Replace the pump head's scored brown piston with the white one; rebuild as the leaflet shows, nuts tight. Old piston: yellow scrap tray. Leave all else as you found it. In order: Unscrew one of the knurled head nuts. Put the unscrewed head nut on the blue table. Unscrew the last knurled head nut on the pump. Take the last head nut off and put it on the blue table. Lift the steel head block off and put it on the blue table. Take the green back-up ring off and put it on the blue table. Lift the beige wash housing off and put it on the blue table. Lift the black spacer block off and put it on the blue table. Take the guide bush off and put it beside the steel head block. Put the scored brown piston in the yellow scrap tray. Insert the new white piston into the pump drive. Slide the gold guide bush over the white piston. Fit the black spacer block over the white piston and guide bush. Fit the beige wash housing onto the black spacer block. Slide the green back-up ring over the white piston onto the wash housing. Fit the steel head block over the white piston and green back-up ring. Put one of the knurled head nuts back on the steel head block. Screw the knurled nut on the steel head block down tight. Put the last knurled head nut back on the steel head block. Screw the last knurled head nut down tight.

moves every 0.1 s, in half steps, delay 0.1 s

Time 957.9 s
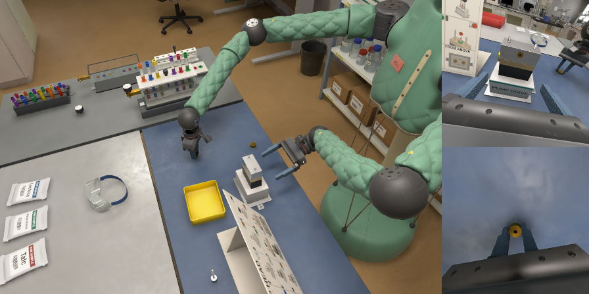C547 R457767489500600500469500405025e531674586 L533740447412536469467500594110e595655357

L504494500
hold
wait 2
R502496500
hold
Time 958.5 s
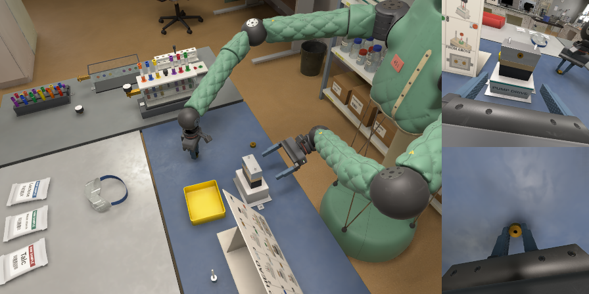C547 R457767489500600500469500405025e531674586 L533740446412536469467500594110e595655356

hold
hold
R504496502500500500532
hold
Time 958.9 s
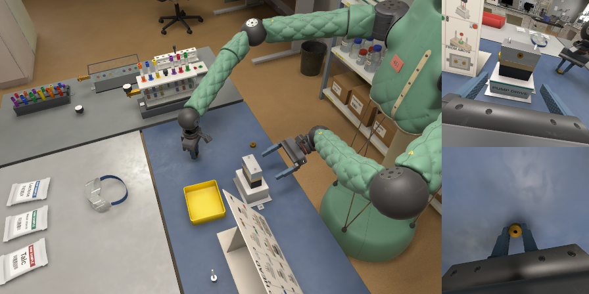C547 R457767489500600500470500405025e531674586 L533740446412536469467500594110e595655356

hold
hold
hold
R502484500500504500500
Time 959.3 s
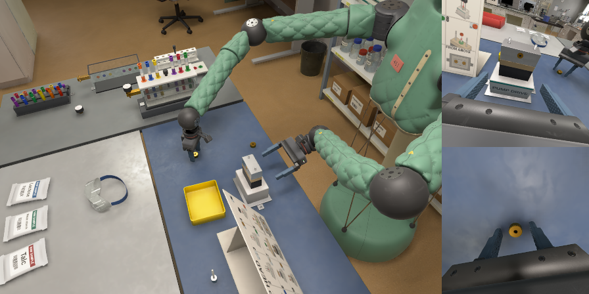C547 R457767489500600500470500405057e531674587 L533739446412536469467500594110e595655356

R502464500500510500500
R502432500500516500500
R504408502500520500500e496466494
R506388498500524500500e495452492
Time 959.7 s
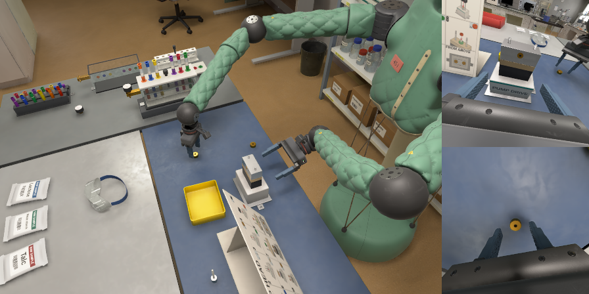C547 R457756489500600500460500408057e531668589 L533740446412536469467500594110e595655356

R508380493500526500500e497452492 Le498502502
R517384487500528500500e497456492
R525390482500528500500e497460486
R538398471500526500500e496460480
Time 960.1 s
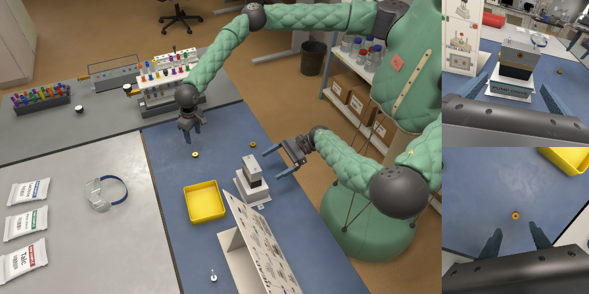C547 R460736487500600500445500416057e531659591 L533740446412536469467500594110e595655357

R551408460500526498500e498462478
R568422447500526500500
R577442438500526500500
R585466433500526500500
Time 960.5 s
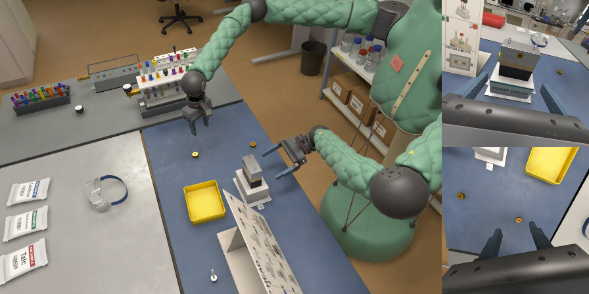C547 R471718479499600500431499428057e531649590 L533739446412536469467500594110e595655356

R587478429500526498500e492492450
R589490429500526498500e492494446
R591494427500528500500e492500442
R593498427500528500500e494502444
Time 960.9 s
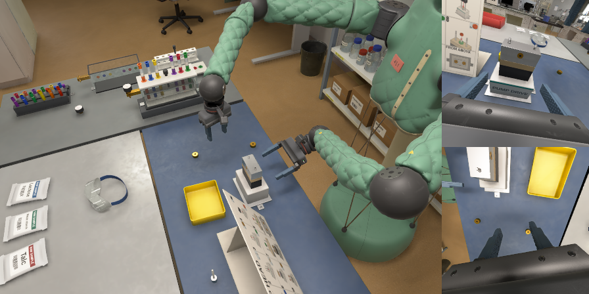C547 R490715462500600500417500445057e530645582 L533740446412536469467500594110e595655357

R591498427500526500500e493504436
R589500429500526498500e495502438
R587502433500526498500
R578522442500520500500
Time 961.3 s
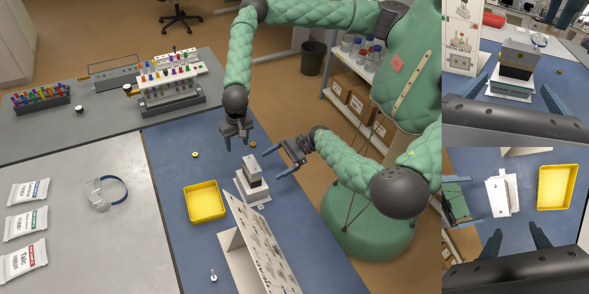C547 R506715449500600500409500459057e530643574 L533740446412536469467500594110e595655357

R561544453500512500500
R538564473498506500500
R517572489e496546476 L500498504498500500500
R502560502
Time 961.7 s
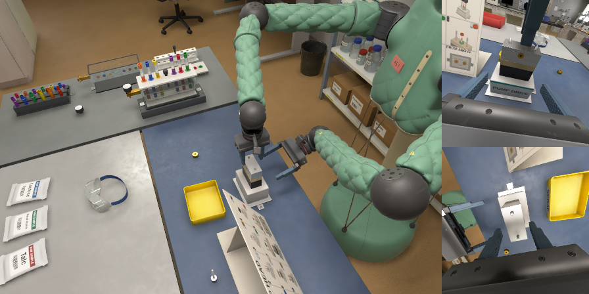C547 R517727440500600500406500467057e529649565 L533740446412536469467500594110e595655357

R500540504
R502520504
hold
hold
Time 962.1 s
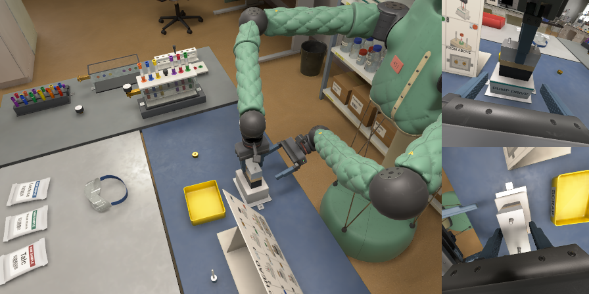C547 R517734441500600500406500467057e529652564 L533740446412536469467500594110e595655357

hold
L488504497
L473508492
L465512489
L463512489e506524494
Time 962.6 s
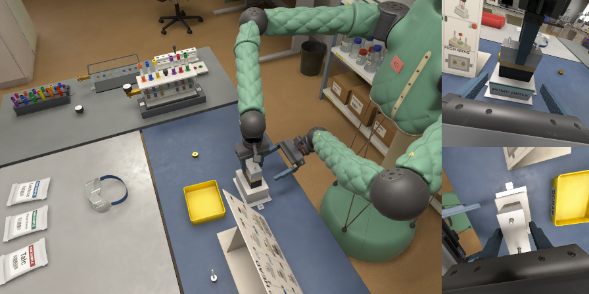C547 R517734441500600500406500467057e529652564 L531741445412536469467500594110e596656356

L467510491e509538487
L471510492e509536491
L475510492500500500500
L475506492
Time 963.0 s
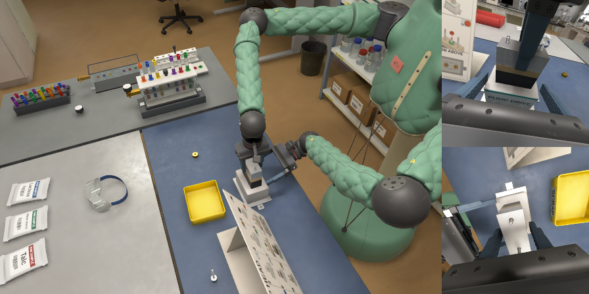C547 R517734441500600500406500467057e529652564 L523744443412536469467500594110e597661354

L477508494
L477508494
hold
L496498500
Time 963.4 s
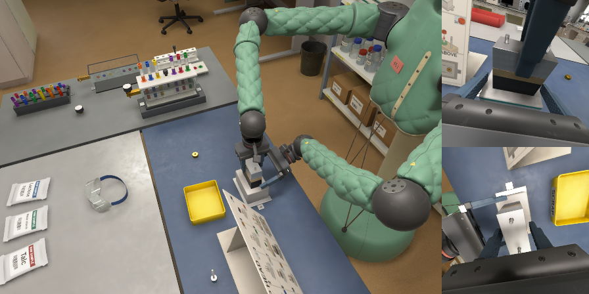C547 R517734441500600500406500467057e529652564 L518746441412536469467500594110e598663354

hold
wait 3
L502498504
L500498506
hold
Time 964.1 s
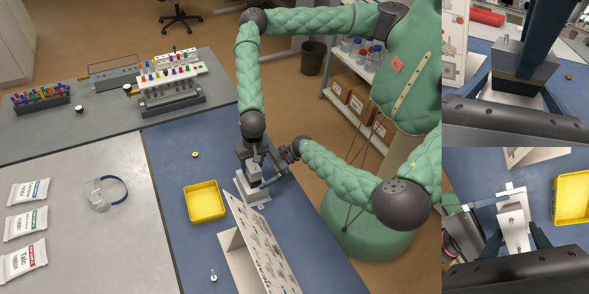C547 R517734441500600500406500467057e529652564 L517746441412536469467500594110e598663354

hold
hold
L502496502500500500468
Le494498506
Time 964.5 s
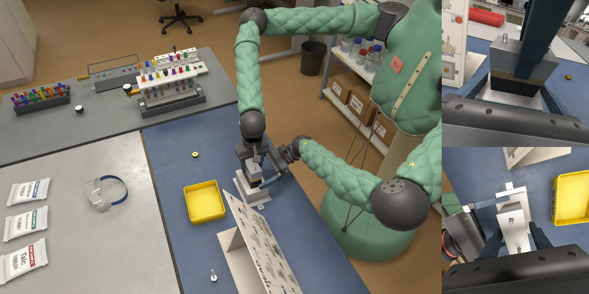C547 R517734441500600500406500467057e529652564 L517746441412536469467500594110e597663354

hold
hold
hold
hold
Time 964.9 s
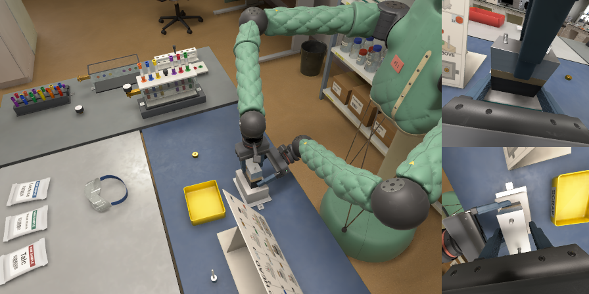C547 R517734441500600500406500467057e529652564 L517746441412536469467500594087e597662354

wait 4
R502496502500500500475
hold
hold
hold
R500490504
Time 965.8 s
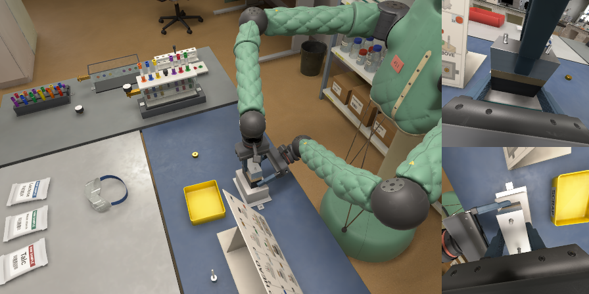C547 R517734440500600500406500467043e529652564 L517746441412536469467500594087e597662354

R500480504
R500460504
R500438504
R500428502
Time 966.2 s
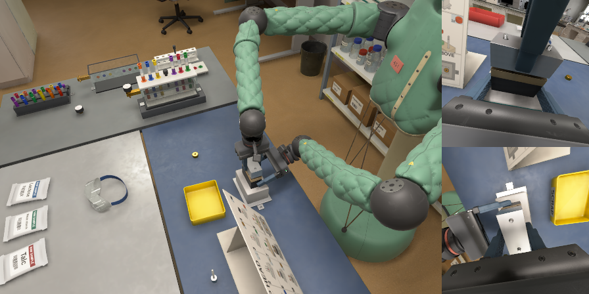C547 R517731440500600500406500467043e529651565 L517746441412536469467500594087e597662354

R502422504
R502442504
R500466502e501494490
Re499508486
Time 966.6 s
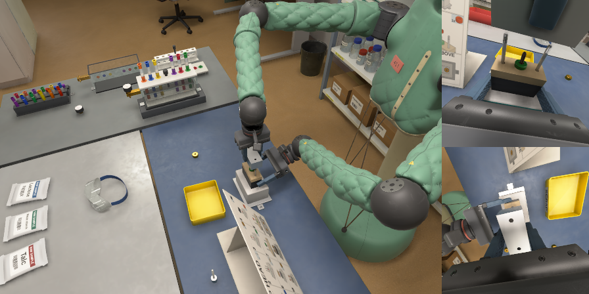C547 R517719441500600500406500467043e529645566 L517746441412536469467500594087e597662354

hold
R502492502500500500500
R499490516e500506500 L502498504
R495484535e502502520
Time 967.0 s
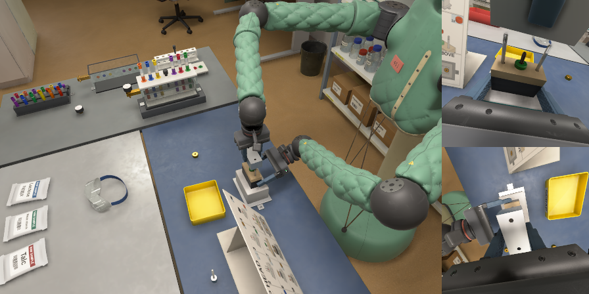C547 R517720441500600500406500467043e529646566 L517746441412536469467500594087e597662354

R485482561e502504546
R477484588e503504570
R470492607e507506586
R470500611e509516586
